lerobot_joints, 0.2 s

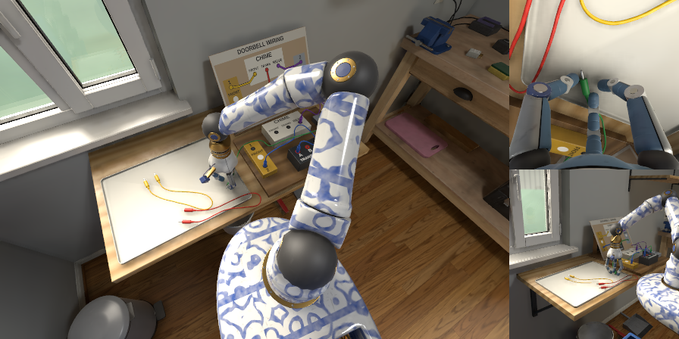R joints -137 -52 -111 124 -63 55 57, 422 74 860, -2 1 -100, 99 13 -2, 27, tips 0 -35 149, 13 7 146, -13 6 146. Torso joints 527. Base. Camera 6 126 1538, 51 -19 -84, -35 -94 0
{"j1.pos": -136.7, "j2.pos": -51.8, "j3.pos": -110.7, "j4.pos": 124.2, "j5.pos": -63.1, "j6.pos": 54.8, "j7.pos": 57.2, "grip.pos": 19, "thumb_x.pos": 0.0, "thumb_y.pos": -34.7, "thumb_z.pos": 148.7, "index_x.pos": 13.4, "index_y.pos": 7.1, "index_z.pos": 145.6, "middle_x.pos": -13.0, "middle_y.pos": 6.3, "middle_z.pos": 146.1, "t1.pos": 526.9, "forward.pos": 0.0, "left.pos": 0.0, "turn_left.pos": 0.0}

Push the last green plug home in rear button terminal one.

{"j1.pos": -136.3, "j2.pos": -51.5, "j3.pos": -110.1, "j4.pos": 124.1, "j5.pos": -62.5, "j6.pos": 55.2, "j7.pos": 56.9, "grip.pos": 19, "thumb_x.pos": 0.0, "thumb_y.pos": -34.6, "thumb_z.pos": 148.7, "index_x.pos": 13.3, "index_y.pos": 6.9, "index_z.pos": 145.6, "middle_x.pos": -13.0, "middle_y.pos": 6.3, "middle_z.pos": 145.8, "t1.pos": 527.0, "forward.pos": -0.1, "left.pos": 0.0, "turn_left.pos": 0.0}
